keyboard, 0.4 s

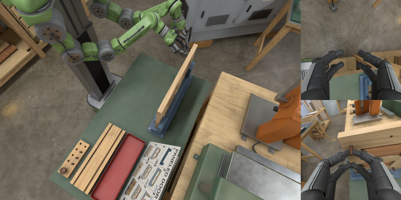R 213 696 652, 80 50 -34, -47 17 -86, 4, tips 18 -9 146, 18 12 146, -18 6 145, -18 -5 145. L 225 803 886, 34 93 10, 82 -25 -51, 35, tips 19 25 146, 18 -26 147, -18 -26 147, -18 25 147. Base. Camera 972, 1 91 42, 100 -1 0

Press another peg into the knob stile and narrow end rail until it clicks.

R> d4 s3 x4 thumb 0 -2 1 index 0 3 1 middle 0 2 2 ring 0 -2 2 L> x1
